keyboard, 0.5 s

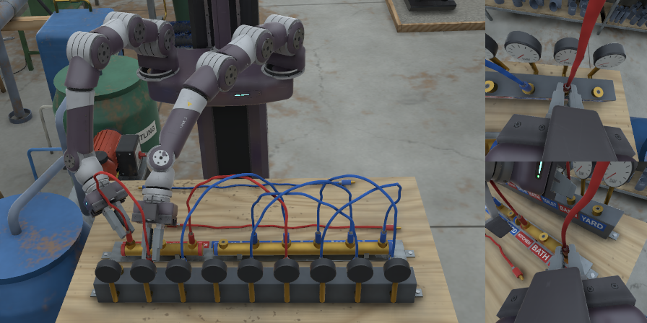R -347 1008 1177, 53 59 -61, -74 -3 -67, 13. L -265 979 1053, -12 69 -71, -99 0 16, 13. Base. Camera 1084, -3 57 82, 100 5 0

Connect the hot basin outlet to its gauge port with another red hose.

R> f14 w1 i1 q8 j1 x13 L> d3 f17 w3 i2 e8 x13
